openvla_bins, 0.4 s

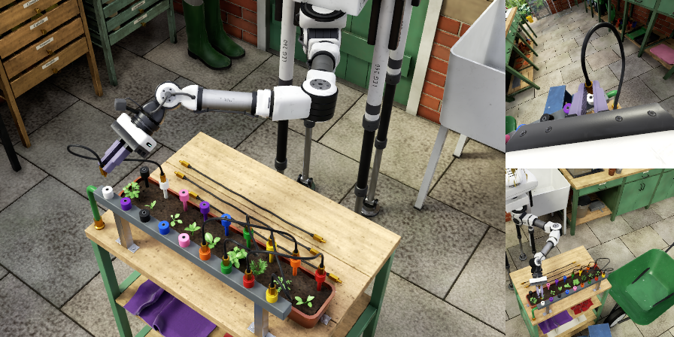R -349 -8 1532, -67 74 0, -62 -56 55, 13. Base. Camera 2199, -1 -70 -72

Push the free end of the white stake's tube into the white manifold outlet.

125 132 131 125 124 128 0 128 128 128
